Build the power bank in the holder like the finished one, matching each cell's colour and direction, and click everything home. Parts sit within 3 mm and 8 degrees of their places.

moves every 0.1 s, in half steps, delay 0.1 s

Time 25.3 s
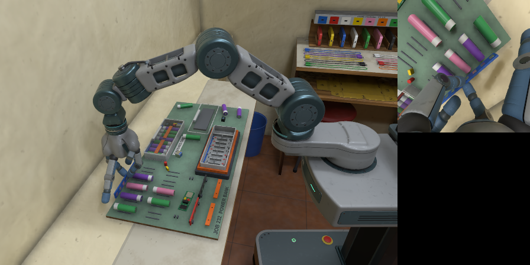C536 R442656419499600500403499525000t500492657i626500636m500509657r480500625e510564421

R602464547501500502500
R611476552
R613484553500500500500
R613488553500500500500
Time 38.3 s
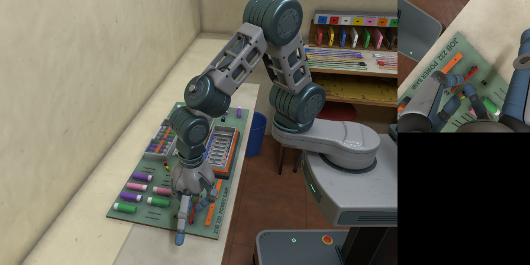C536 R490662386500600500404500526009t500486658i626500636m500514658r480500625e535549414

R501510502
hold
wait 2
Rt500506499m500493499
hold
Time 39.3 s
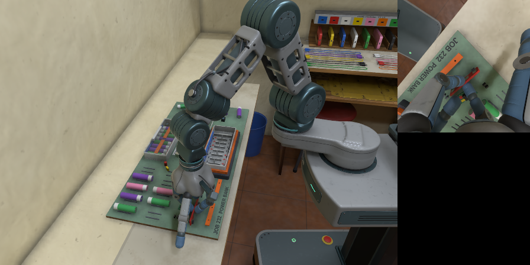C536 R490664386500600500404500526000t500491658i626500636m500510658r480500625e535549414

Rt500507495m500489493
Rt500508495m500487492
Rt500509495m500485491
hold
hold
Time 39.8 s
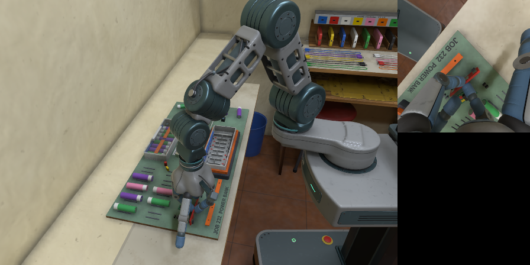C536 R490664386500600500404500526000t500491656i626500636m500509656r480500625e535549414

R502476504
R505454511
R521444539
R536450567499498498500
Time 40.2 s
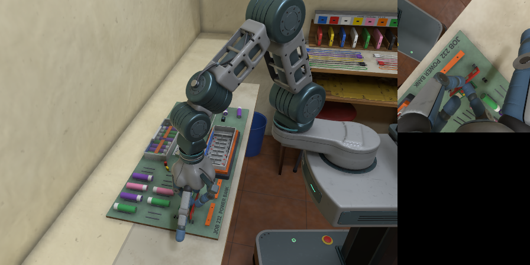C536 R492656390500600500403500526000t500491656i626500636m500509656r480500625e540546419

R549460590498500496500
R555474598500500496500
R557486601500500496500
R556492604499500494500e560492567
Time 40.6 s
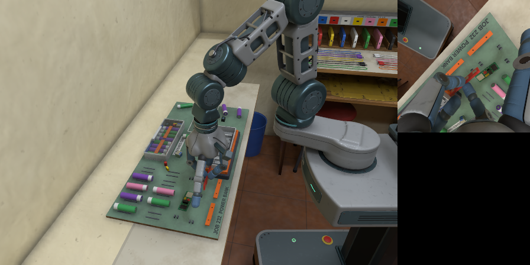C536 R503650410502600499403502526000t500491656i626500636m500509656r480500625e555541434

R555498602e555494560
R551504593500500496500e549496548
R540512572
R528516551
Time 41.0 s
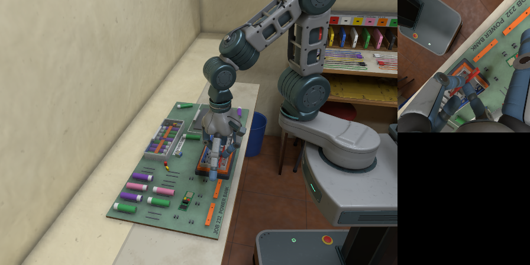C536 R513650430504600498403504526000t500491656i626500636m500509656r480500625e565541445

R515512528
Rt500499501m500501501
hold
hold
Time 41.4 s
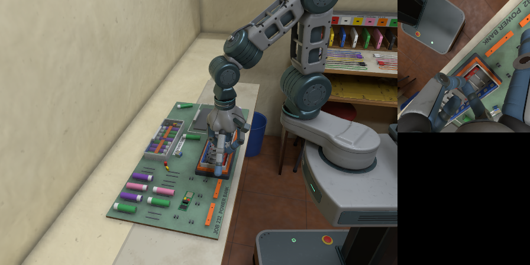C536 R515652433505600499403505526000t500492657i626500636m500508656r480500625e566540446

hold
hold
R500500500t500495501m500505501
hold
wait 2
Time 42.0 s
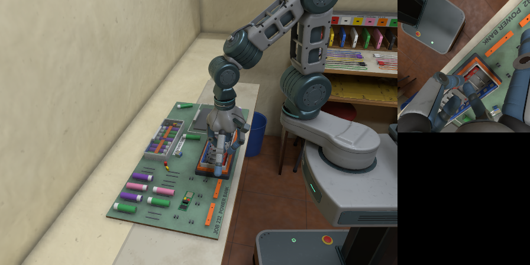C536 R515652433505600499404505526006t500487658i626500636m500512657r480500625e566540446

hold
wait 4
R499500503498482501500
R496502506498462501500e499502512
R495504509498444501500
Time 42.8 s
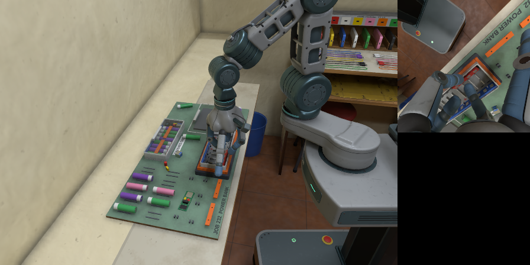C536 R515652434504600499402505517008t500487658i626500636m500513658r480500625e566541447

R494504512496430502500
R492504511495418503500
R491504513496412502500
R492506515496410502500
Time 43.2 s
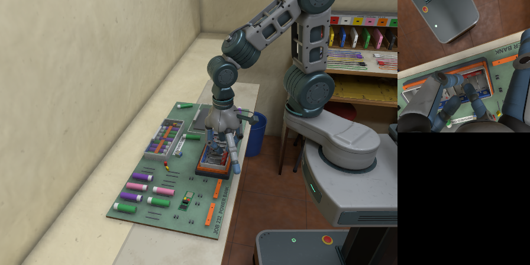C536 R513653436504600498407503464008t500487658i626500636m500513658r480500625e565541448

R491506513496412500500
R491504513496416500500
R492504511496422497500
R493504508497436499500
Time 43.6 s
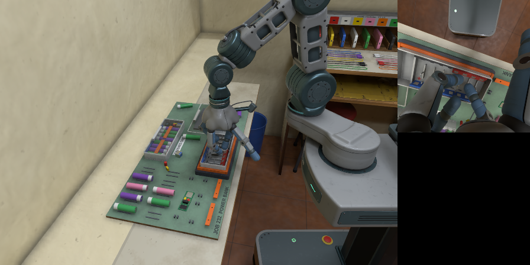C536 R511654439505600498447501415008t500487658i626500636m500513658r480500625e562542449

R494502507497452499500
R499500503500474500500
R500500500500492500500
hold
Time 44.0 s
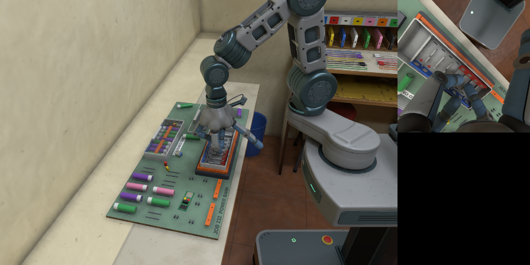C536 R511654440507600498474500403008t500487658i626500636m500513658r480500625e561543449

hold
Rt500502500m500498500
hold
hold
hold
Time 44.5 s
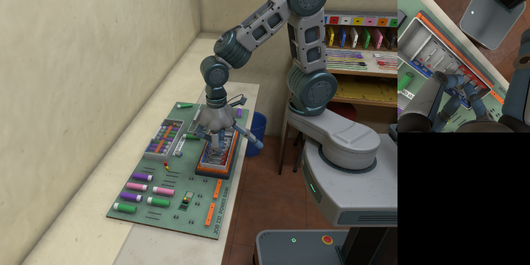C536 R511654440507600498474500403004t500488658i626500636m500512658r480500625e561543449

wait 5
Rt500504499m500496499
hold
Rt500503499
Rm500498499
hold
hold
hold
hold
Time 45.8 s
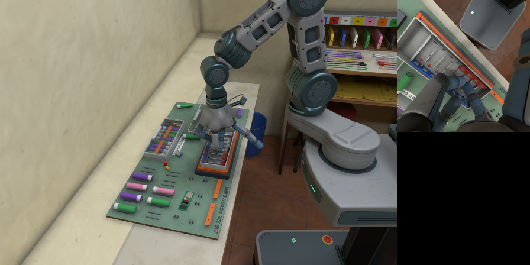C536 R511654440507600498474500403000t500492657i626500636m500509657r480500625e561543449

hold
R501502502
R501508502500498500500
R501512502
R500512500500496500500
R500510500500496500500
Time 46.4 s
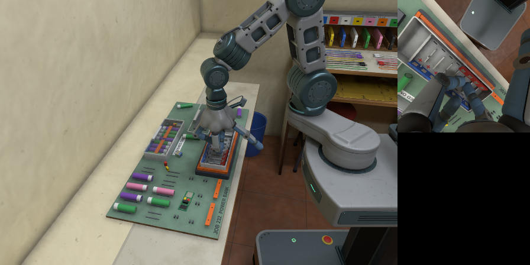C536 R511656440507600498476500403000t500492657i626500636m500509657r480500625e559543449

R500510500500496500500
R500512500500496500500
R500512500500496500500
R500510500
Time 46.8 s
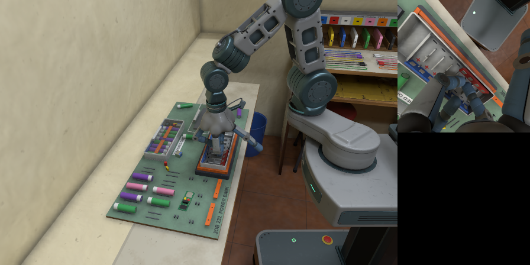C536 R511659440507600498479500402000t500492657i626500636m500509657r480500625e557544449

R500508500
R500506500
R500504500
R502502499
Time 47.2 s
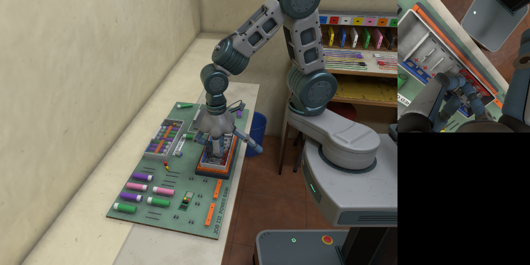C536 R511660440507600498479500402000t500492657i626500636m500508656r480500625e556544449

hold
R504500500m500498499
Rt500501499
R504500498m500497498
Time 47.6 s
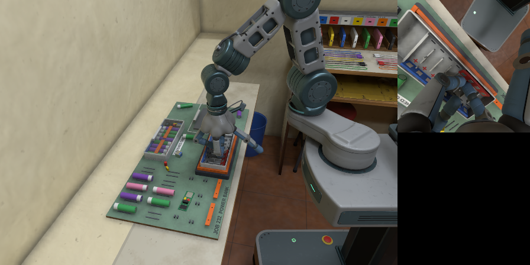C536 R511660440507600498479500402000t500492657i626500636m500508656r480500625e557544449

R504500498501500497500
R504500498499502494500m500497498
R502500499498504490500
R500502500496504486500m500499500
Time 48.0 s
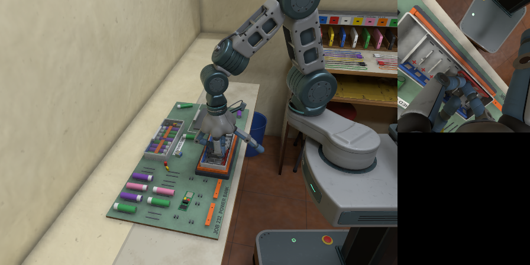C536 R512660440511599498477500403000t500493656i626500636m500506655r480500625e555544449

R500502500494504483500t500500501m500500501
R501500502496504482500t500499501m500501502
R498500501496504482500t500499502m500502503
R498502501496504486500t500499501m500503502
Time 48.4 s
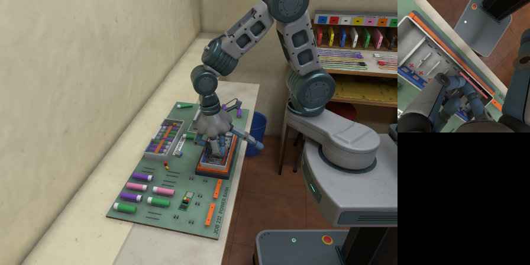C536 R512660440524597494475500403000t500492657i626500636m500507657r480500625e548547449

Rt500500499
R502500499499500498500t500501498m500502499
R502500499t500501498m500500498
Rm500499497
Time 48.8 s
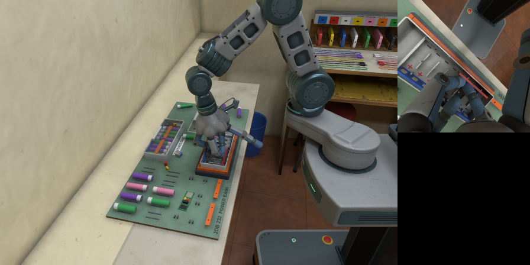C536 R512660440527596493474500403000t500492656i626500636m500509657r480500625e547548449

R500500500501500502500t500500501m500497496
R498498501503500505500m500496497
R498496501502500508500t500500502m500497499
Rm500500502
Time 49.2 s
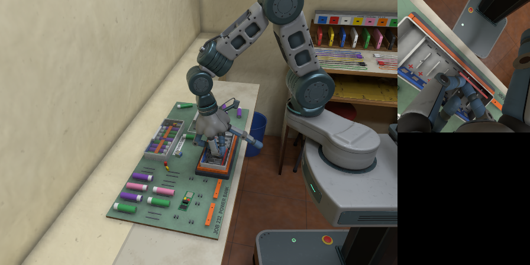C536 R512660440523597494474500403000t500492657i626500636m500506654r480500625e548547449

Rt500500499
hold
R500500500
R500494500503500505500
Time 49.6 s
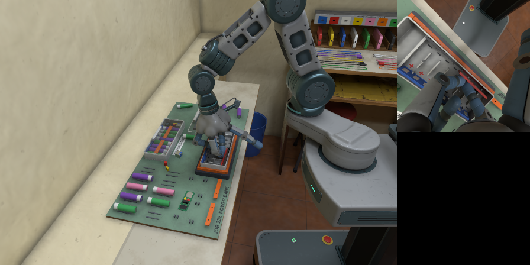C536 R512660440523597494474500403000t500490657i626500636m500507656r480500625e549547449

R501484497506500522500
R502474495507500530500
R506474493508500527500
R506482488507500519500
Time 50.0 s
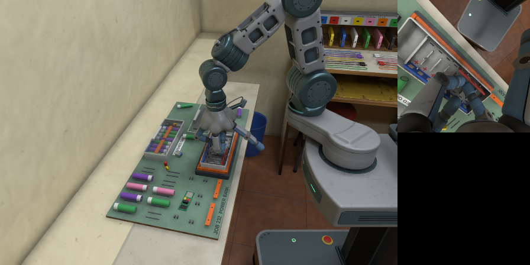C536 R512656439505600498474500403000t500490657i626500636m500507656r480500625e561543449

R507490481502500510500
R509494478500500504500
R507500481501500502500
R506502488
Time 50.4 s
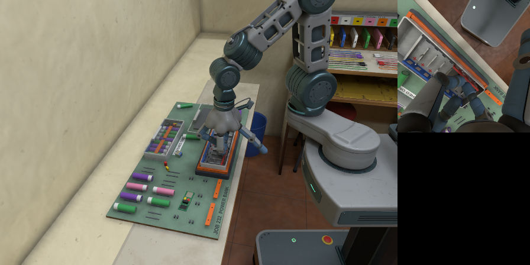C536 R513654435500600500474500403000t500490657i626500636m500507656r480500625e566541448

hold
R501500497
hold
hold
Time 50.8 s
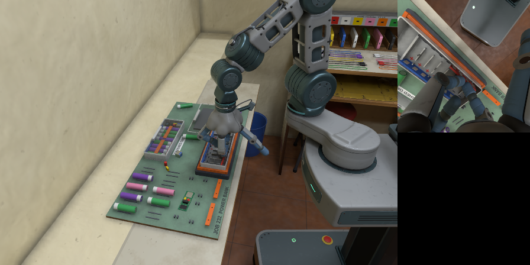C536 R514654434500600500474500403000t500490657i626500636m500507656r480500625e566541448

Rt500490500m500511501
hold
Rm500511501
Rm500506501
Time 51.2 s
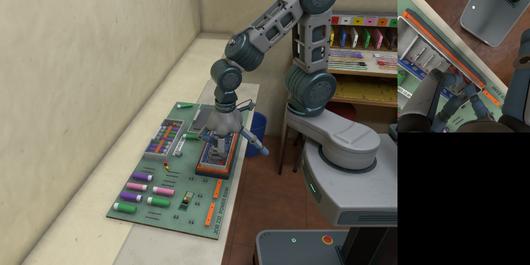C536 R514654434500600500474500403017t500481657i626500636m500517657r480500625e566541448

hold
hold
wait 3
R499504503496500502500
R500508504495500503500
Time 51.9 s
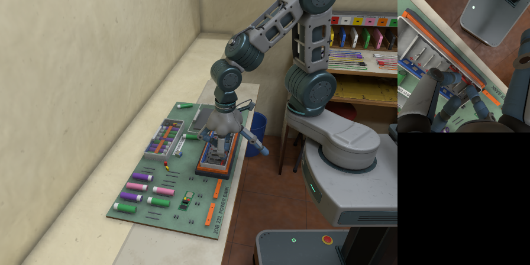C536 R514655434500600500474500403020t500481657i626500636m500520657r480500625e566541448

R502508504
R501506502
R500504500
R501504502t500499501
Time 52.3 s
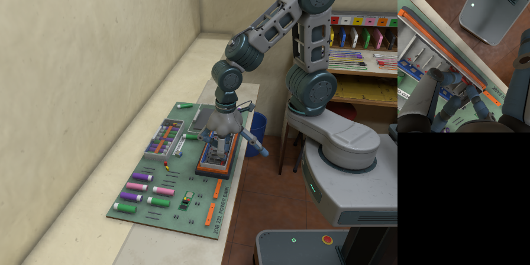C536 R514656435499600498474497403020t500481657i626500636m500520657r480500625e566541449

R501502506t500498502
R502502510t500496503
R502502514t500494503
R504504518t500492503
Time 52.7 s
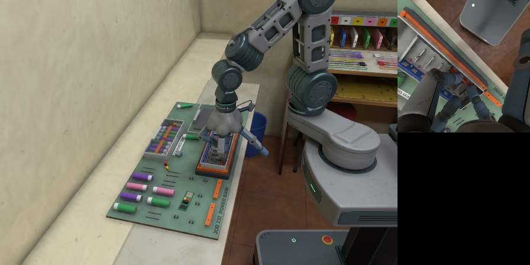C536 R514656436499600498474497403019t500482657i626500636m500520657r480500625e566541449

R503504521t500491502
R504504522t500491502
R505506524
R504506522t500496501
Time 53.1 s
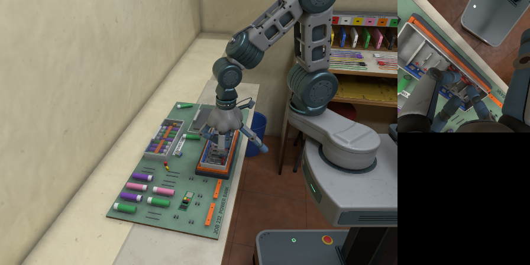C536 R514656440499600498474498403024t500477658i626500636m500520657r480500625e567541451

R505506520t500499501
R504504518497500499500t500502500
R505504515t500503500
R503504512t500503501
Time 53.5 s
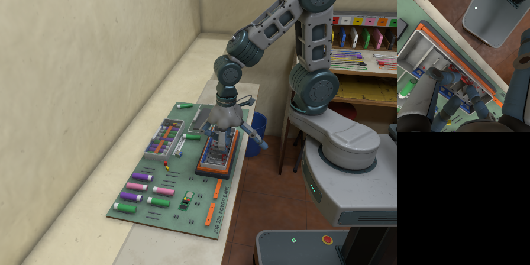C536 R515656444499600497474497403021t500480657i626500636m500520657r480500625e568542452

hold
Rt500498502
R499500498t500494502
R499494498t500491502
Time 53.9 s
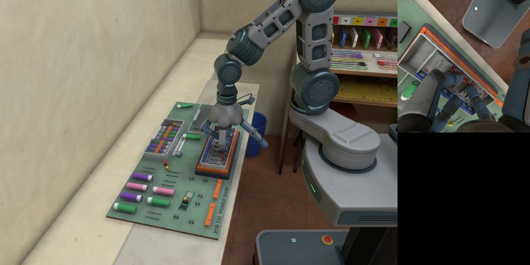C536 R515656445499600497474497403017t500484657i626500636m500520657r480500625e568541452

R500486496504500498500t500489502
R500480496506500499500t500495500
R498486496t500502499
R499494498502500499500t500506498
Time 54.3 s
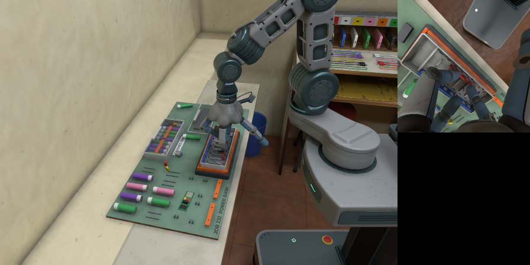C536 R515653444500600499474499403027t500474659i626500636m500520657r480500625e570541452

hold
Rt500503499
Rt500488500m500512500
Rt500478501m500511500
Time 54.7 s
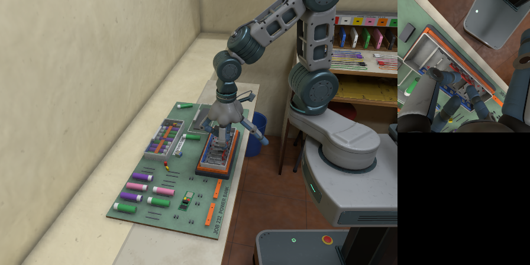C536 R515653444500600500474500403022t500479657i626500636m500520657r480500625e570541452

Rt500477501m500512500
Rt500476500m500514500
Rt500484499m500515501
Rm500516500
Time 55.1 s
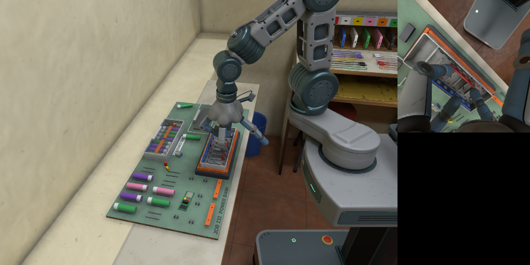C536 R515653444500600500474500403067t500450658i626500636m500536658r480500625e570541452

Rm500516500
Rm500513499
hold
hold
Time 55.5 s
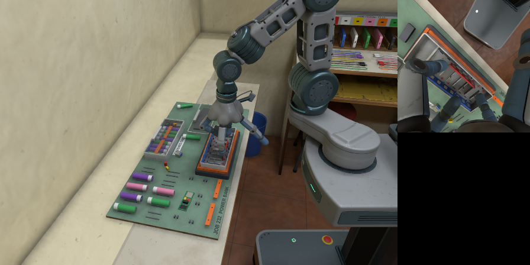C536 R515653444500600500474500403090t500444657i626500636m500553658r480500625e570541452

R500516500500502500500
R500530500
R498530501500502500500
R500520500500502500500
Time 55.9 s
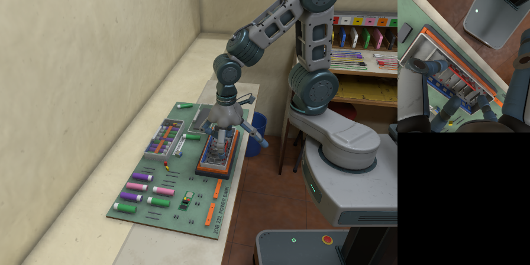C536 R515657444501600500473500404093t500444657i626500636m500556657r480500625e566542451

R502510499
R500504500
hold
hold
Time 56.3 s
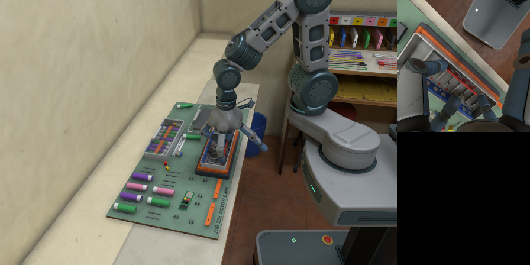C536 R515659444500600500472500404093t500444657i626500636m500556657r480500625e565542451

Rt500507500m500494500
hold
Rt500505500
hold
Rt500502500m500495500
Rt500503500m500494501
Rt500504500m500492501
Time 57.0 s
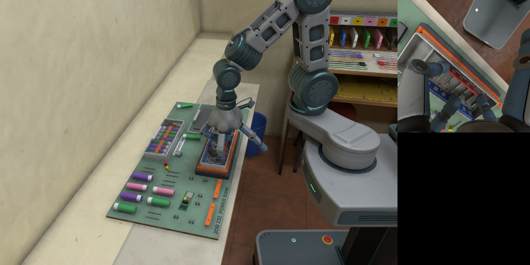C536 R515659444500600500472500404082t500450658i626500636m500551658r480500625e565542451

Rm500491500
Rt500505499m500491499
Rt500506499m500491498
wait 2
R500482500
R500466496
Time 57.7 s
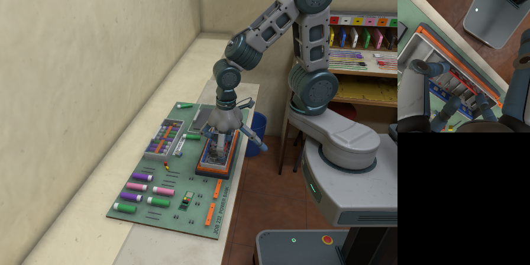C536 R515657444501600500472500404081t500450658i626500636m500550658r480500625e566542451

R499462474498500496500
R497470453498498492500
R496486449498496492500
R499502456499496494500
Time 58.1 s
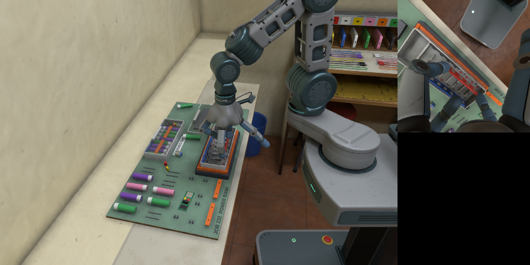C536 R515651437504600499474500404081t500450658i626500636m500550658r480500625e568541449

R500506476
R498502492499500498500
hold
hold
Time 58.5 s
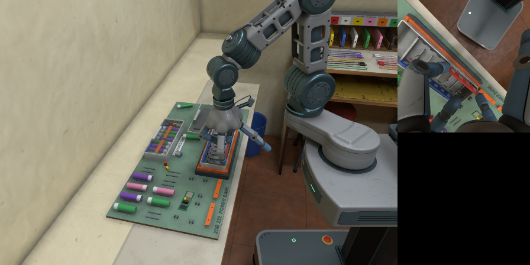C536 R515652433506600499474500403081t500450658i626500636m500550658r480500625e565541448

R500504500498500501500
R500510500
R501512502498500501500
R502510499
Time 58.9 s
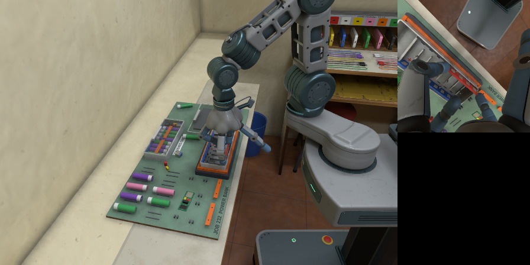C536 R515653434506600498474499403081t500450658i626500636m500550658r480500625e565541448

R502506499
R501504497
R500504496
hold
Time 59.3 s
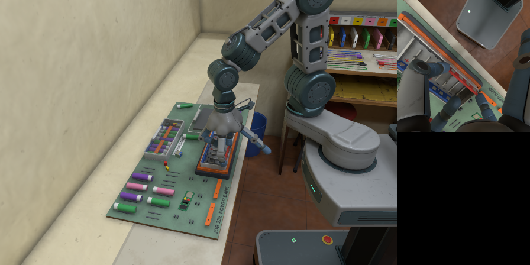C536 R515655433506600498474499403081t500450658i626500636m500550658r480500625e564542448

hold
R500500500
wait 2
Rt500492500m500504500
Rt500489500m500506500
Rt500486499m500507500
Rt500496500m500503500
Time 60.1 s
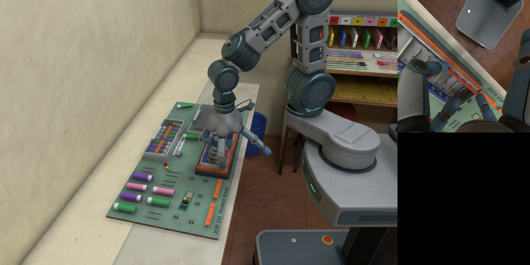C536 R515655433506600498474499403092t500442658i626500636m500553658r480500625e564542448

Rt500504500m500500499
Rt500508500
hold
Rt500503500m500499500
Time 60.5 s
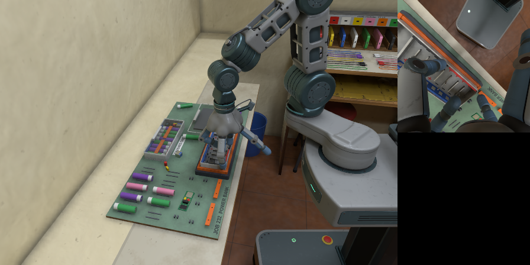C536 R515655433505600498474499403091t500444657i626500636m500554657r480500625e564542448

Rt500502500
hold
hold
R498486501503500505500
R496476502505500511500
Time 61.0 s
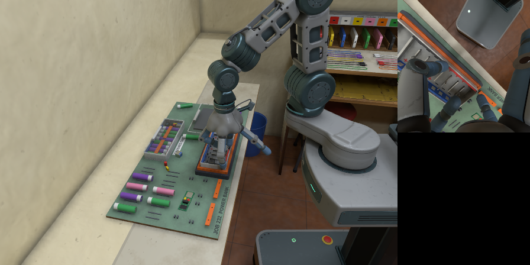C536 R515654433504600498474499403088t500446657i626500636m500553658r480500625e565541448

R499482503504500509500
R500494500
hold
R500500500
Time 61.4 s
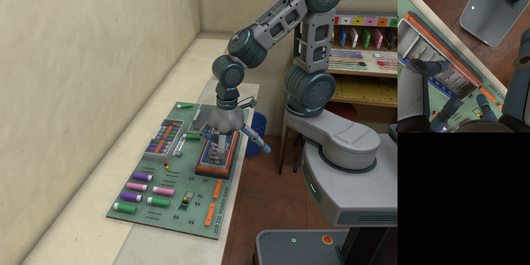C536 R515651433500600500474500403088t500446657i626500636m500553658r480500625e569541448

Rt500512500m500488500
Rt500519504m500491504
Rt500514506m500491503
Rt500516503m500491503
